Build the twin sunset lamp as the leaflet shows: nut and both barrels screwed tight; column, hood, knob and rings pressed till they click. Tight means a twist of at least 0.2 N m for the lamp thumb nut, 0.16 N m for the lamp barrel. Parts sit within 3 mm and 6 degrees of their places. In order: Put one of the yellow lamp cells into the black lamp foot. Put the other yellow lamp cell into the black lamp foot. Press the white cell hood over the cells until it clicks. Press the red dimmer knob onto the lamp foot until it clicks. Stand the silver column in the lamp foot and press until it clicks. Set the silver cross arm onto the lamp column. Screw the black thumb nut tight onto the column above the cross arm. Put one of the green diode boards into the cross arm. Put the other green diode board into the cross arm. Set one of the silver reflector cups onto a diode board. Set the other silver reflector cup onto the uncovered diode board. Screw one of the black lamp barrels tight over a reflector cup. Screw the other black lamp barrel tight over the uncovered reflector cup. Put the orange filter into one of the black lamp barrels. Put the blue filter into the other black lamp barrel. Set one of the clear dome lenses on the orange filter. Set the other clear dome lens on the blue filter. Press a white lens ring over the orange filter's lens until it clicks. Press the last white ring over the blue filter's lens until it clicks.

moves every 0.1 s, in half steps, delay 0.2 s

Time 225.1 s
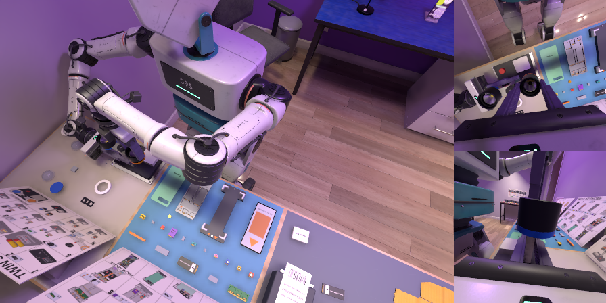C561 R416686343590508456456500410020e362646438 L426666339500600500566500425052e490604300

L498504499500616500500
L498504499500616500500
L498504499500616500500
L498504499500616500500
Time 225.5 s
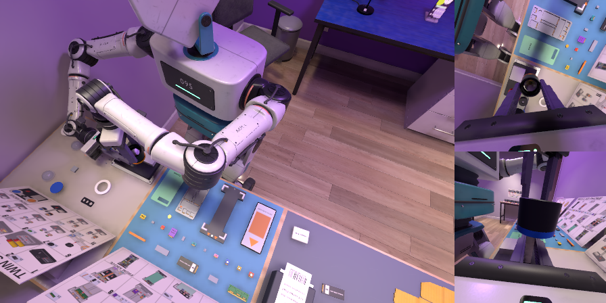C561 R416686343589508456456500410020e362646438 L426666339500600500474500403052e489608299

L499504502500616500500
L499504502500616500500
L499504502500616500500
L499504502500616500500
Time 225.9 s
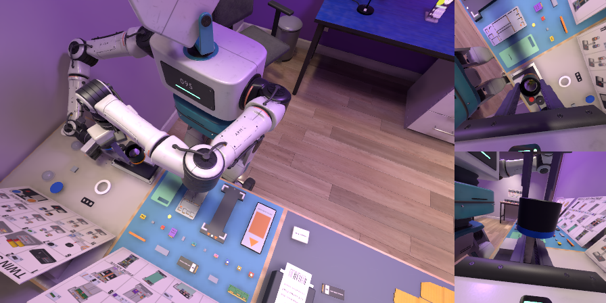C561 R416686343590508456456500410020e362646438 L426666339500600500415500447052e488611299

L499504502501616498500
L499504502501616498500e499496502
L499504502500616500500e501484503
L499504502500616500500
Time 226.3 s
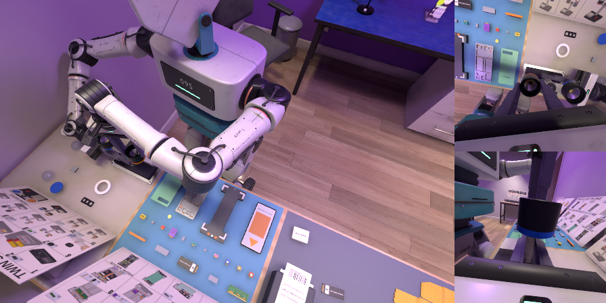C561 R416686343590508456456500410020e362646438 L426666338500600500405500531052e488612299

L499504502501616498500
L499504502501616498500
L501504503500616500500
L502504501500616500500
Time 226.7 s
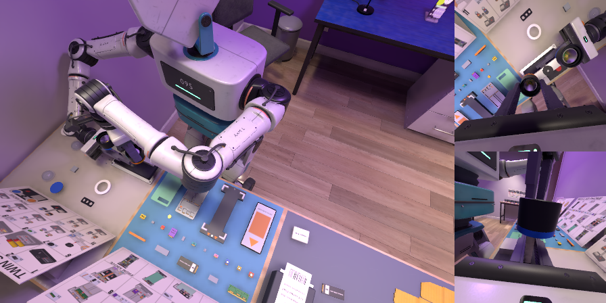C561 R416686343590508456456500410020e362646438 L425666339500600500462500593052e488613299

L500504500500608500500
L500504500500568500500
hold
L500504500500504500500
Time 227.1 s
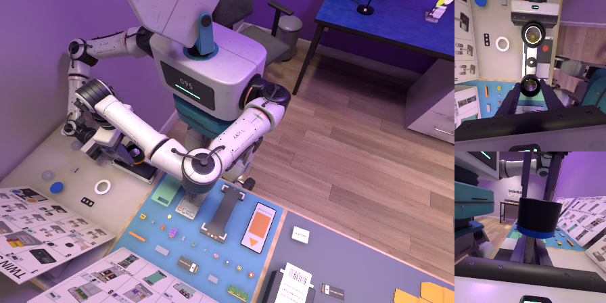C561 R416686343589508456456500410020e362646438 L425666339500600500533500594052e487615299

hold
L498500499
hold
hold
hold
L500500500500500500510
L500500500500500500508
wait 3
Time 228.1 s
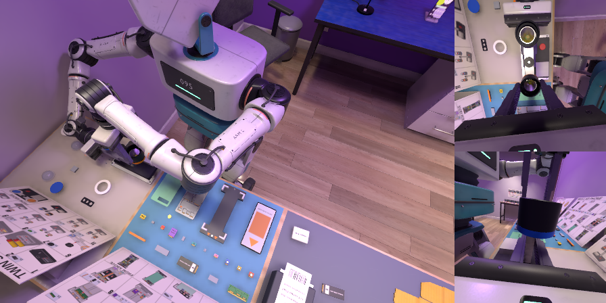C561 R416686343589508456456500410020e362646439 L425666339500600500534500594052e487615299

hold
L499502497500496500500
L500502500500462500500e504480500
L500504500500416500500e509466500
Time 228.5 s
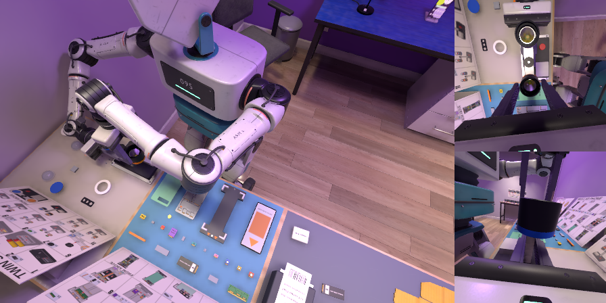C561 R416686343589508456456500410020e362646438 L425666339500600500533500594060e487615299

L501502498500390500500
L501500498501382498500
L498500499501382498500
L498502499500384500500
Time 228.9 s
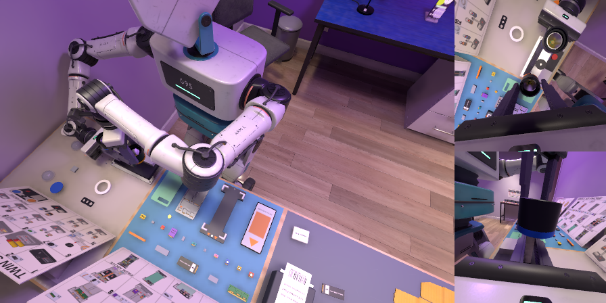C561 R416686343589508456456500410020e362646438 L426666339500600500460500592060e489609299

L500500500500384500500
L500500500500382500500e508476502
L499500497500382500500
L498498499500384500500
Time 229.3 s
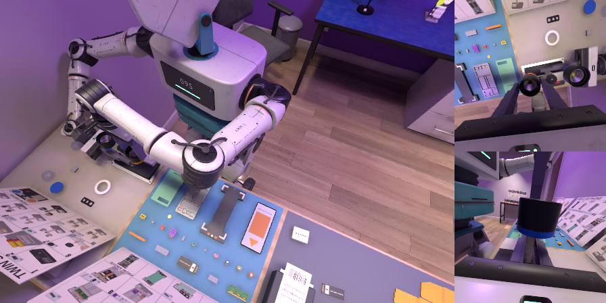C561 R416686343589508456456500410020e362646438 L426667339501600500404501527060e489606300

L500500500500384500500
L500502500500384500500
L499500497499382502500
L498500499501382503500
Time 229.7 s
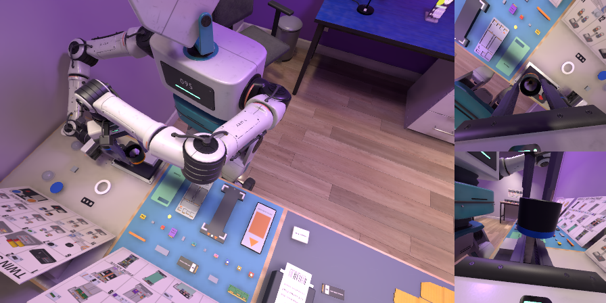C561 R416686343589508456456500410020e362646438 L426666339501600500418501443060e490601301

L500500500502384501500
L500500500500384500500
L500500500500384500500e504468513
L499500502500384500500
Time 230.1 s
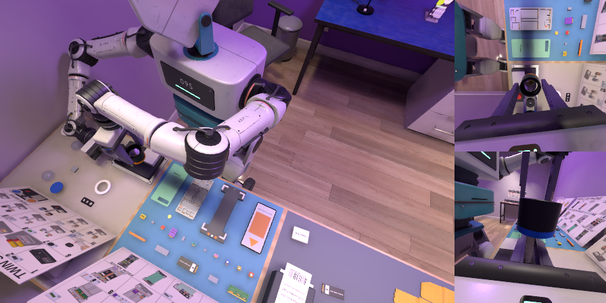C561 R416686343589508456456500410020e362646439 L426666339500600500504500400060e491597302

L498500499500382500500
L498500499500382500500
L500500500500384500500
L500500500500384500500
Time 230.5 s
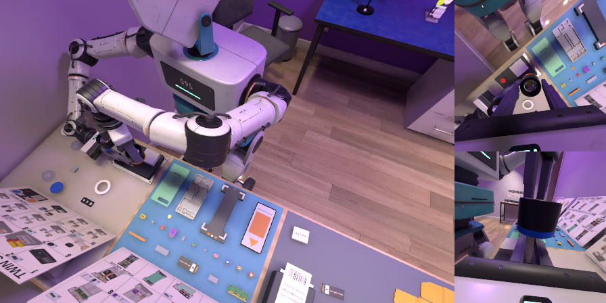C561 R416686343589508456456500410020e362646439 L426666339500600500580500440060e492590305

L500500500500384500500
L498500499500384500500e505464525
L498500499500384500500
L500500500500386500483
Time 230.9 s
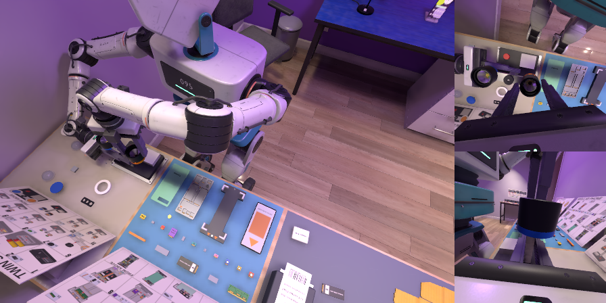C561 R416686343589508456456500410020e362646439 L426666339500600500599500512060e493583310

L501500498500422500500
L501500498500470500500
hold
L498500499
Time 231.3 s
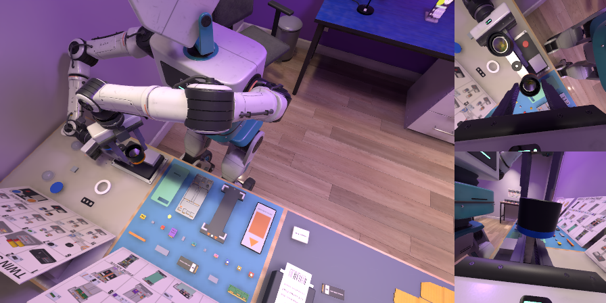C561 R416686343589508456456500410020e362646438 L426666339500600499577500564060e493579314

hold
L500500500500504500500
L500500500500538500500
L500500500500580500500
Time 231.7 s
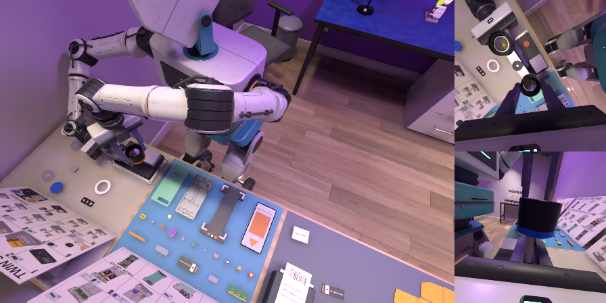C561 R416686343589508456456500410020e362646439 L426666339500600499580501560053e493579314

L500500500500604500500
L500500500501608498500
L500500500501608498500
L500502500500610500500
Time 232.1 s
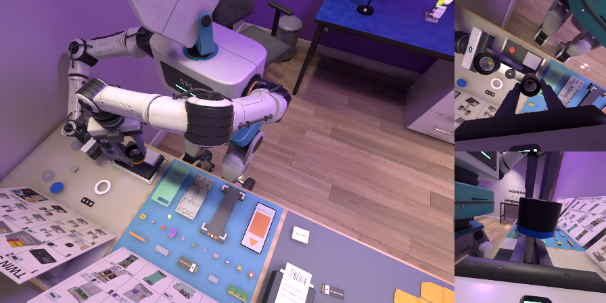C561 R416686343590508456456500410020e362646439 L426666339500600499599500488053e493584309

L500502500500610500500
L500500500501608498500
L500500500501608498500
L500502500501610498500
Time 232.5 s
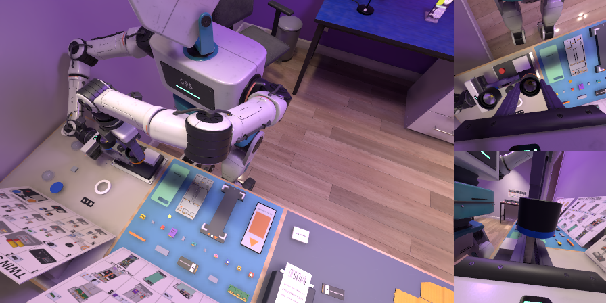C561 R416686343590508456456500410020e362646439 L426666339499600500566500425053e492591304

L500502500500610500500e496520491
L500502500500610500500
L500500500500610500500
L500500500500610500500
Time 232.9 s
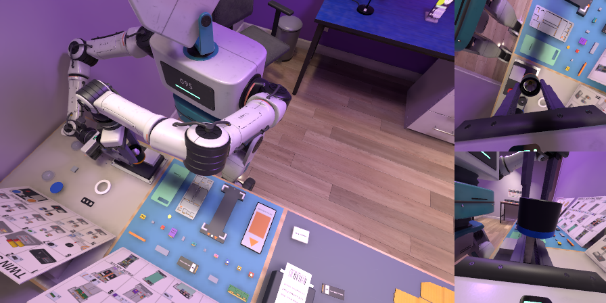C561 R416686343590508456456500410020e362646438 L426666339500600500490500401053e492596302

L500500500500610500500
L500500500500608500500
L500500500500608500500
L500500500500610500500
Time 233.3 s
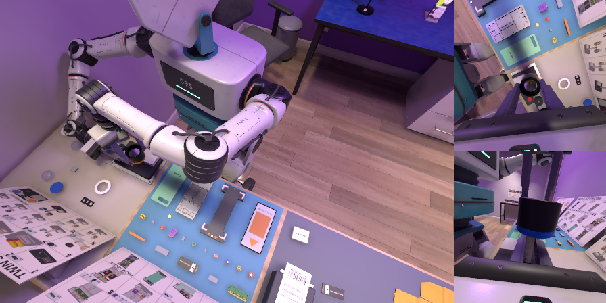C561 R416686343590508456456500410020e362646438 L426666339500600500420500440053e490602300

L500500500500610500500
L500500500500610500500
L500502500500610500500
L500500500500610500500
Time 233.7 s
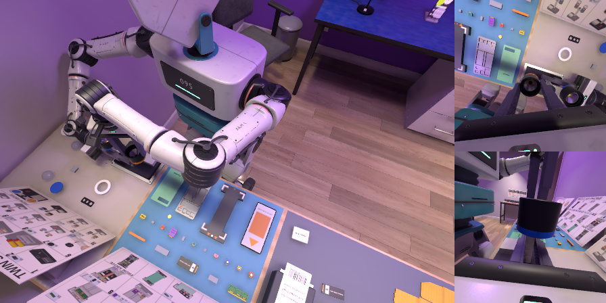C561 R416686343590508456456500410020e362646438 L426666339500600500402500519053e489606300

L500500500500608500500e495508502
L500502500500608500500
L500502500500610500500
L500500500500610500500
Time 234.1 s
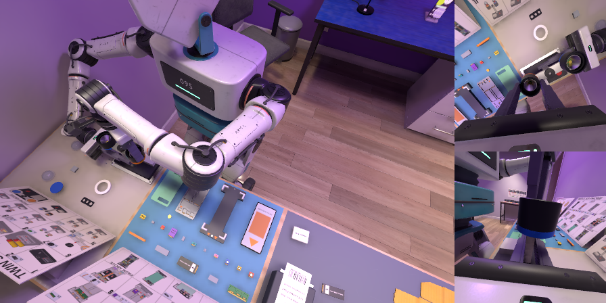C561 R416686343590508456456500410020e362646438 L426666339500600500457500590053e489609299

L500502500500610500500
L500502500500606500500
L500500500500572500500
L500500500500530500500
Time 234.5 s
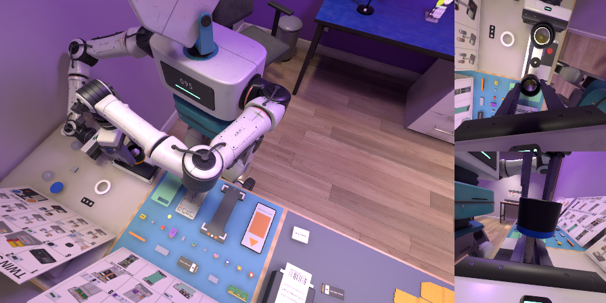C561 R416686343590508456456500410020e362646438 L426666339500600500527500596053e488612299

hold
hold
L500500500500498500510
L500500500500498500508
hold
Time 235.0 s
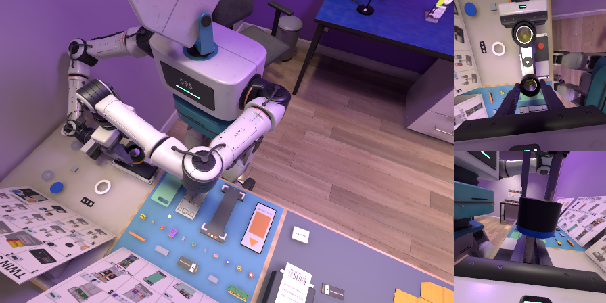C561 R416686343590508456456500410020e362646438 L426666339500600500539500592053e488613299

hold
hold
hold
L498502499500498500500
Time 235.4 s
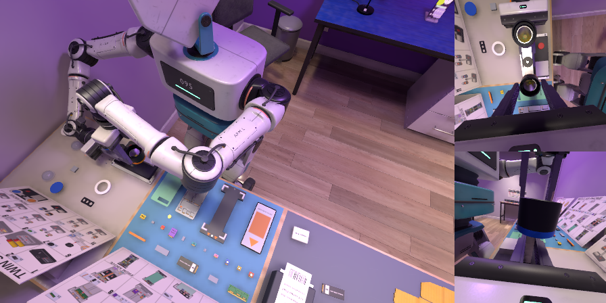C561 R416686343589508456456500410020e362646438 L426666339500600500538500592061e488612299

L498502499500460500500
L500500500500414500500
L500500500500390500500
L499500497501384498500
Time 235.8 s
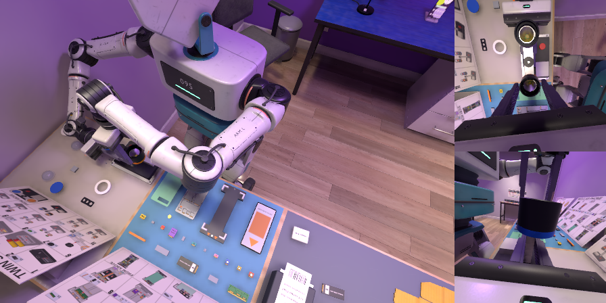C561 R416686343589508456456500410020e362646438 L426667339500600499518501598061e488612299

L499500497500382500500e506480501
L500500500500382500500
L500500500500384500500
L498500499502384501500
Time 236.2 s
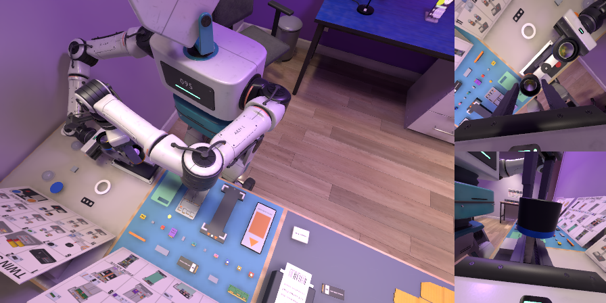C561 R416686343589508456456500410020e362646438 L426666339500600499436501577061e489608300

L498502499502382501500
L500502500500382500500
L500500500500384500500
L500500500500384500500e506474505
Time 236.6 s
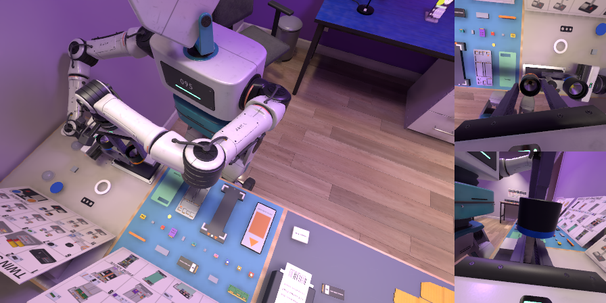C561 R416686343589508456456500410020e362646439 L426667339500600500400500499061e490605300

L498500499500384500500
L498500499500384500500
L500500500500382500500
L500500500500382500500
